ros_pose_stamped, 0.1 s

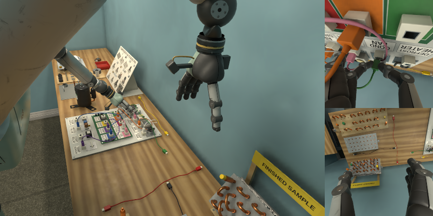R 540 -147 522, 0 0 -100, 0 100 0, 126, tips 0 -75 145, 23 74 147, 0 74 147, -23 74 147. L 545 620 53, 68 -17 -72, 6 98 -18, 7, tips 0 6 139, 23 -78 145, 0 -18 147, -23 -79 145. Base. Camera 262 -539 807, 34 78 -53, 92 -38 5
right_pose: {position: {x: 0.5395, y: -0.1473, z: 0.5222}, orientation: {x: -0.001, y: -1.000, z: 0.000, w: 0.001}}
right_gripper: {position: 0.1261}
right_thumb: {thumb_x: 0.0000, thumb_y: -0.0753, thumb_z: 0.1451}
right_index: {index_x: 0.0230, index_y: 0.0736, index_z: 0.1467}
right_middle: {middle_x: 0.0000, middle_y: 0.0736, middle_z: 0.1467}
right_ring: {ring_x: -0.0230, ring_y: 0.0736, ring_z: 0.1467}
left_pose: {position: {x: 0.5447, y: 0.6201, z: 0.0533}, orientation: {x: -0.006, y: 0.926, z: -0.093, w: 0.365}}
left_gripper: {position: 0.0071}
left_thumb: {thumb_x: 0.0000, thumb_y: 0.0063, thumb_z: 0.1394}
left_index: {index_x: 0.0230, index_y: -0.0779, index_z: 0.1454}
left_middle: {middle_x: 0.0000, middle_y: -0.0185, middle_z: 0.1471}
left_ring: {ring_x: -0.0230, ring_y: -0.0792, ring_z: 0.1448}
base: {forward: 0.0000, left: 0.0000, turn_left: 0.000}

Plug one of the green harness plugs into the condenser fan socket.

right_pose: {position: {x: 0.5397, y: -0.1469, z: 0.5219}, orientation: {x: 0.000, y: -1.000, z: 0.000, w: 0.001}}
left_pose: {position: {x: 0.5443, y: 0.6227, z: 0.0504}, orientation: {x: 0.010, y: 0.925, z: -0.112, w: 0.363}}
left_gripper: {position: 0.0000}
left_thumb: {thumb_x: 0.0000, thumb_y: -0.0248, thumb_z: 0.1164}
left_index: {index_x: 0.0230, index_y: -0.0773, index_z: 0.1455}
left_middle: {middle_x: 0.0000, middle_y: 0.0423, middle_z: 0.0905}
left_ring: {ring_x: -0.0230, ring_y: -0.0788, ring_z: 0.1448}
base: {forward: 0.0001, left: 0.0000, turn_left: 0.000}
